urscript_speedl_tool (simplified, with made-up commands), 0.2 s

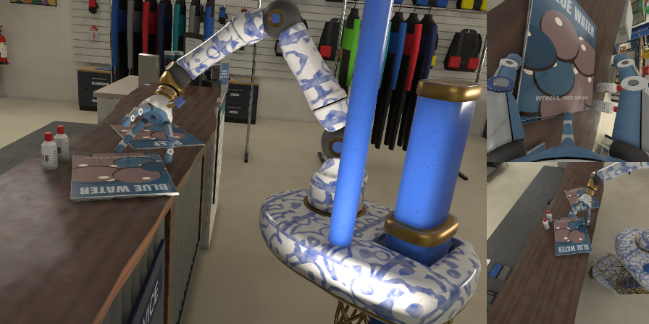R -236 315 1044, -27 60 -75, -92 -40 1, 142, tips 0 -82 146, 71 41 147, -72 41 146. Camera 366, 2 31 95, 100 -8 0

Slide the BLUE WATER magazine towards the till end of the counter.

speedl(in_tool([0.065, -0.018, 0.069, 0.01, 0.01, 0.02]), a=5)
rq_move(0)
set_thumb([0.000, 0.000, 0.000])
set_index([0.000, 0.000, 0.000])
set_middle([0.000, 0.000, 0.000])
